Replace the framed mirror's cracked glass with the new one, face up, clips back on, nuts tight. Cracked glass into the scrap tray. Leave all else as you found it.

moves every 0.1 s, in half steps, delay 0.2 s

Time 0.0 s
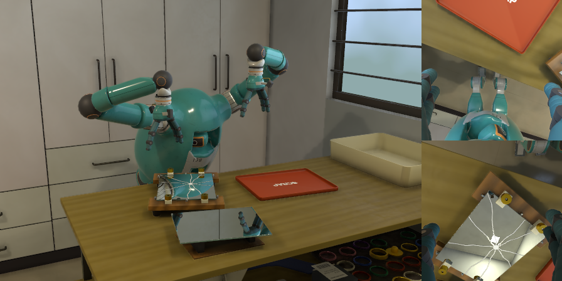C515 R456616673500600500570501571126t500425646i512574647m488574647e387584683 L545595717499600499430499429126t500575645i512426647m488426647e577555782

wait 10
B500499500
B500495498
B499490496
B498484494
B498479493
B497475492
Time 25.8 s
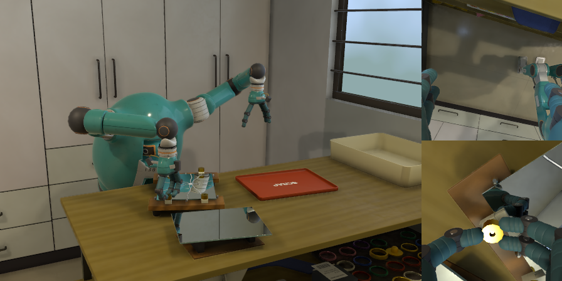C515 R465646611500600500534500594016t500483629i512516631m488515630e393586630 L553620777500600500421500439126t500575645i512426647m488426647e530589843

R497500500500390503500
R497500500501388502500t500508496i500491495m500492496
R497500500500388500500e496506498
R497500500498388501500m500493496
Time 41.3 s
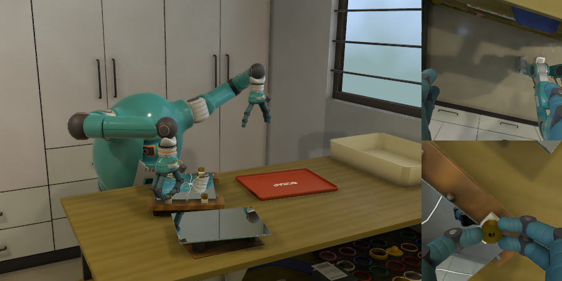C515 R465646611500600499444499417016t500482629i512515631m488514630e392591628 L553620778500600500421500439126t500575645i512426647m488426647e530589843

R500500500501390502500e500502500
R500500500501388502500
R500500500501386502500
R500500500500388500500
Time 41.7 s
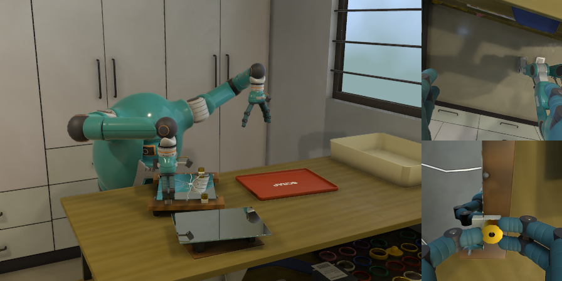C515 R465646611500600500523500403016t500482629i512515631m488514630e392592628 L553620777500600500421500439126t500575645i512426647m488426647e530589843

R500500500500396500500t500505497i500495497m500496497
R500500500500432500500t500502499i500498499m500498499
Rt500499500i500501500m500501500
Rt500498500i500502500m500502500
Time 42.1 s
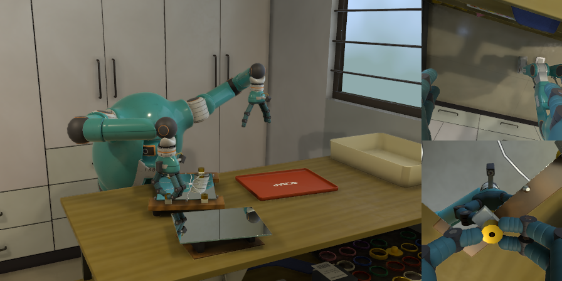C515 R465646611501600500584499446016t500482629i512515631m488514630e392594628 L553620777500600500421500439126t500575645i512426647m488426647e530589843

Rt500497500i500504500m500504500
Rt500495500i500504500m500505500
Rt500495500i500506500m500506500
Rt500498500
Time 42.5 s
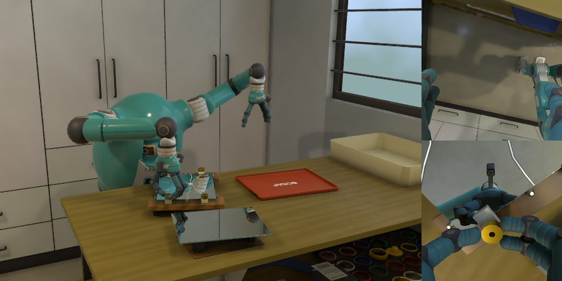C515 R465646611501600500587499450021t500479629i512518631m488517631e392594628 L553620777500600500421500439126t500575645i512426647m488426647e530589843

hold
hold
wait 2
R500500500500544500500e501492502
R500502500500592500500
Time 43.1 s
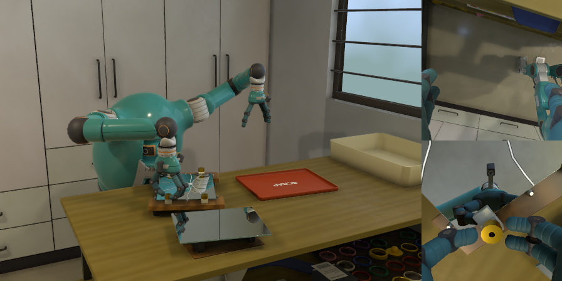C515 R465646611501600500586499450029t500476629i512523631m488522631e392594628 L553620777500600500421500439126t500575645i512426647m488426647e530589843

R500500500500612500500
R500500500500612500500
R498500501500612500500e497490503
R498502501499614498500
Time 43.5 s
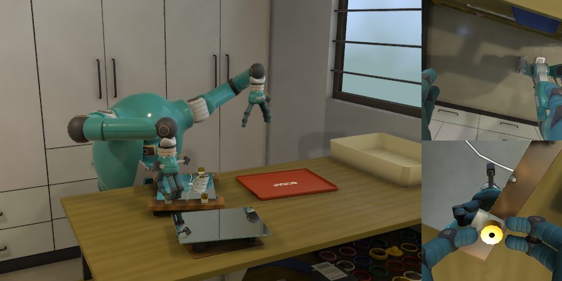C515 R465646611500600500549500413029t500476629i512523631m488522631e392593628 L553620777500600500421500439126t500575645i512426647m488426647e530589843

R500500500499612498500
R499500498502612499500
R499500498502612499500e501490502
R500502500499612498500
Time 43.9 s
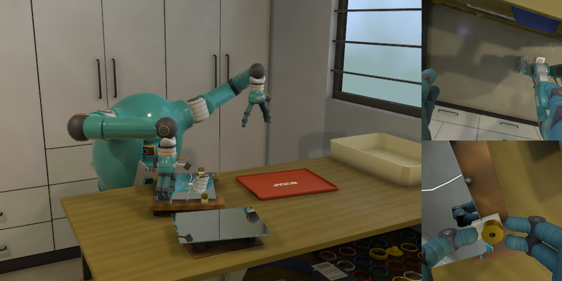C515 R465646611500600500469500405029t500476629i512523631m488522631e392592628 L553620777500600500421500439126t500575645i512426647m488426647e530589843

R500500500499614498500
R500500500500612500500
R500500500502614499500
R500500500499614498500e500488503
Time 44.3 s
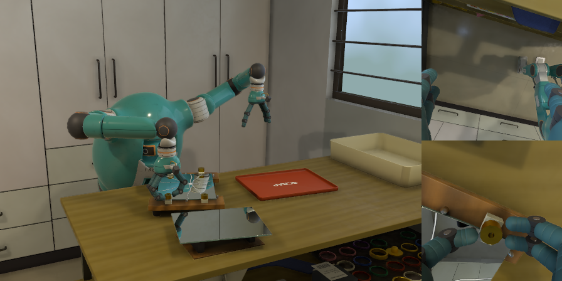C515 R465646611500600500409500458029t500476629i512523631m488522631e392590629 L553620777500600500421500439126t500575645i512426647m488426647e530589843

R500500500499612498500
R500498500502612499500
R500500500502612499500
R499502498500612500500e500490503
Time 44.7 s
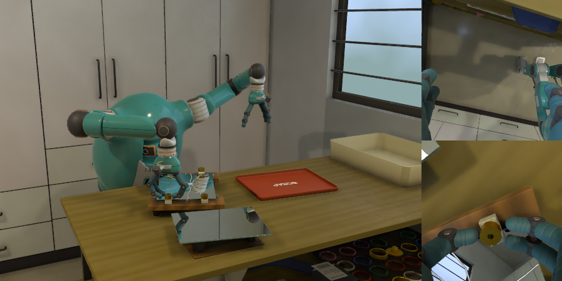C515 R465646611500600499408500540029t500476629i512523631m488522631e392589629 L553620777500600500421500439126t500575645i512426647m488426647e530589843

R500502500500612500500
R500500500499612498500
R500500500499612498500
R500500500502612499500e500490503
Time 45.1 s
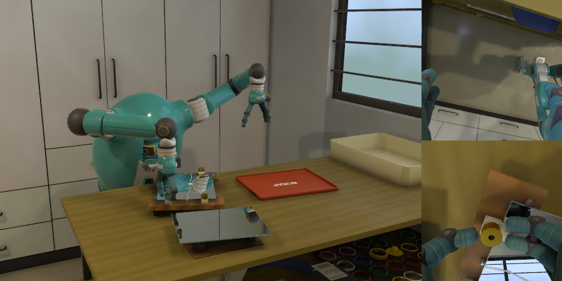C515 R465646611500600500467500594029t500476629i512523631m488522631e392587629 L553620777500600500421500439126t500575645i512426647m488426647e530589843

R500500500502612499500
R500500500500612500500t500505500i500495499m500496500
R498500501499612498500t500506500m500495500
R500500500500604497500i500495499m500495500e500488503
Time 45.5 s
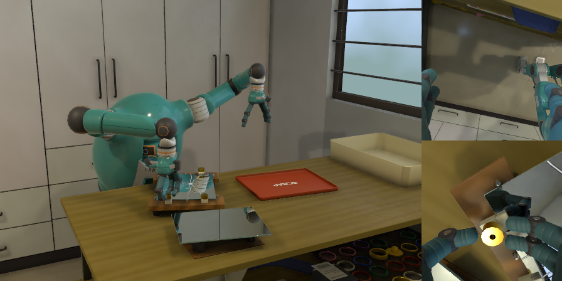C515 R465646611500600500548500588029t500476629i512523631m488522631e392585630 L553620777500600500421500439126t500575645i512426647m488426647e530589843

R500500500502564499500t500503500i500495500m500495500
R500500500500522500500i500495500m500495500
R500500500500504500500t500498500i500501500m500499500
Rt500503497i500497498m500496497
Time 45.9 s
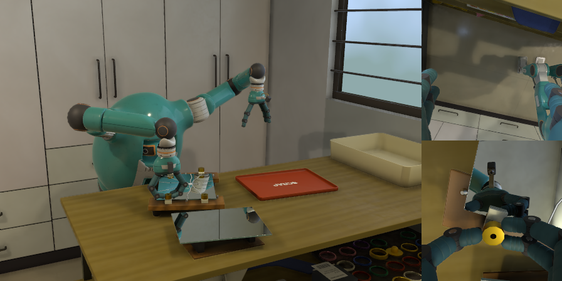C515 R465646611500600500593500538019t500482629i512518630m488517631e393584630 L553620777500600500421500439126t500575645i512426647m488426647e530589843

R500500500500492500500t500509494i500493496m500492495
R500500500500454500500t500513493i500490495m500489494
R498500501498412501500t500511494m500490495
R498500501498392501500t500509496i500492497m500491496
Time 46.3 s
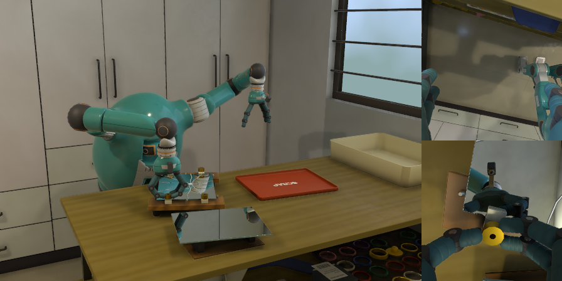C515 R465647611500600500593500538016t500482628i512515629m488516630e393584630 L553620777500600500421500439126t500575645i512426647m488426647e530589843

R498500501500388503500
R498500501500388503500t500510495i500491496m500490495
R498500501500388503500t500511495m500489495e500502500
R498500501498386501500i500490496
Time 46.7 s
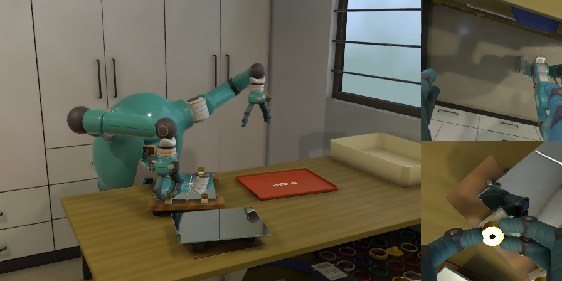C515 R465646611501600500545500590015t500483628i512515630m488515630e392586630 L553620777500600500421500439126t500575645i512426647m488426647e530589843

R498500501498388501500i500491496
R498500501500388503500
R498502501500386503500t500510495i500492496m500491495
R498502501500388500500i500493496
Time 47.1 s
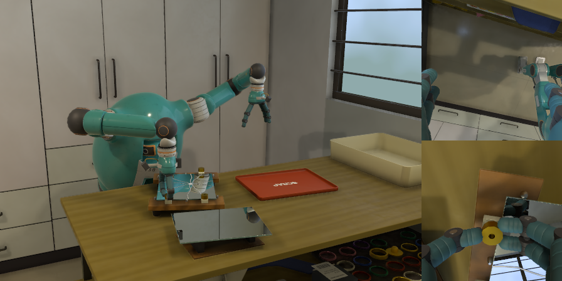C515 R465646611500600500464500593015t500482629i512514630m488515631e392587629 L553620777500600500421500439126t500575645i512426647m488426647e530589843

R497502503500388500500t500509496i500493497m500492496e494502500
R497502503498388501500
R498500501498388501500i500494497
R498502501501388502500
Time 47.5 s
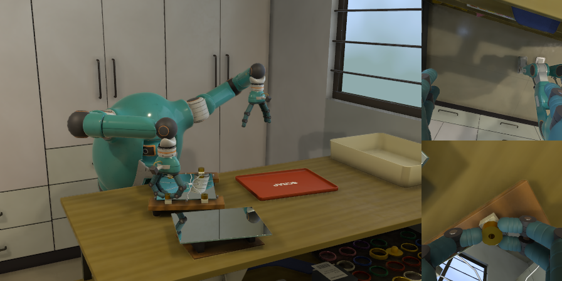C515 R465646611500600500407500537015t500482629i512514630m488515631e392589629 L553620777500600500421500439126t500575645i512426647m488426647e530589843

R497502503501386502500t500508496
R496502501500388500500
R496502501500388500500e494502500
R497502503500388500500
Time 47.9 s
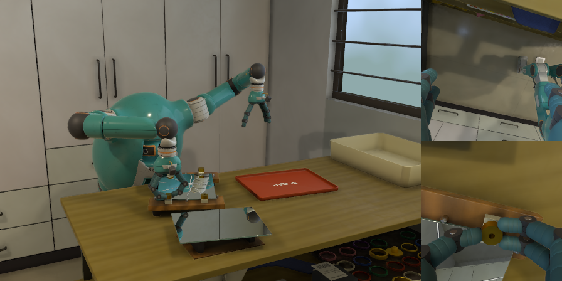C515 R465646611500600500410500456015t500482629i512515630m488515631e393591628 L553620777500600500421500439126t500575645i512426647m488426647e530589843

R497502503500388503500
R497502500500388503500
R497502500501388502500
R497502500500388500500
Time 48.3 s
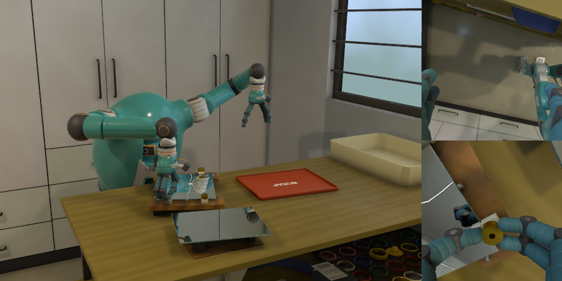C515 R465646611500600500472500404015t500482629i512515630m488515631e392592628 L553620777500600500421500439126t500575645i512426647m488426647e530589843

R497502500500388500500e497502500
R498502501501388502500
R498500501501396502500
R497498500500432500500
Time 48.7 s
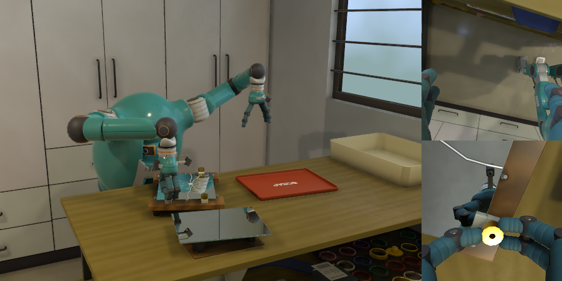C515 R465646611501600500552499415015t500483629i512515630m488515631e392593628 L553620777500600500421500439126t500575645i512426647m488426647e530589843

R497494500
R498488501
R498484501
R498488501
